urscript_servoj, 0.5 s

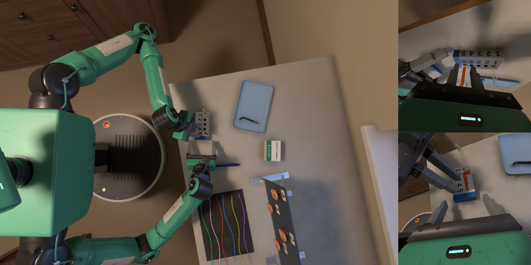R joints 33 16 -46 103 -112 68 -36, 518 88 31, 1 81 -59, 100 -2 -1, 88. L joints 38 41 -55 133 -150 90 -127, 501 137 53, 55 -16 -82, 27 96 -1, 28. Torso joints 566. Camera 500 68 1060, 1 6 -100, 100 2 1
servoj([0.5727, 0.2849, -0.7959, 1.7979, -1.9558, 1.1937, -0.6304]) # right
rq_move(51) # right
servoj([0.6630, 0.7204, -0.9642, 2.3173, -2.6197, 1.5697, -2.2128]) # left
rq_move(190) # left
set_torso([0.566])

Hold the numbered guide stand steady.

servoj([0.5683, 0.2541, -0.8179, 1.7625, -1.9826, 1.1709, -0.6390]) # right
servoj([0.6762, 0.7018, -0.9653, 2.2612, -2.6179, 1.5417, -2.2364]) # left
